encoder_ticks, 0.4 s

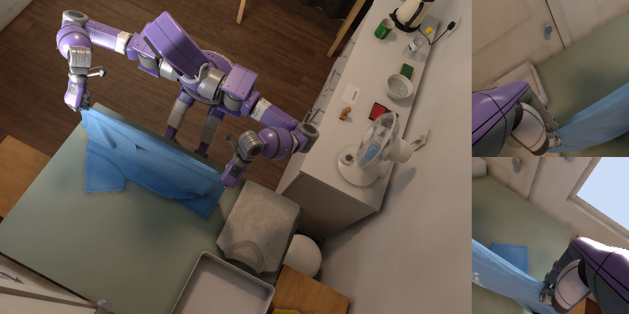R joints 111 86 -48 131 -87 93 -134, 385 -298 1082, -14 7 -99, 99 0 -14, 0, tips 16 31 123, 21 46 124, 3 45 124, -13 47 122. L joints 117 86 -55 129 93 -92 45, 391 302 1080, -15 -7 -99, -99 0 15, 1, tips 15 -30 124, 21 -46 124, 2 -46 125, -13 -47 122. Torso joints 382. Base. Camera 916 343 2426, -42 -3 -91, -41 90 16
3307,3027,1506,3534,1058,3103,525,0,16,31,123,21,46,124,3,45,124,-13,47,122,3382,3029,1419,3514,3108,1007,2555,1,15,-30,124,21,-46,124,2,-46,125,-13,-47,122,382,0,0,2048

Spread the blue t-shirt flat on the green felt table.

3286,2985,1443,3496,987,3070,515,0,19,61,110,19,28,115,5,37,120,-13,48,122,3365,2987,1352,3476,3044,1043,2547,0,19,-66,109,18,-28,114,5,-38,119,-13,-47,122,383,0,0,2048
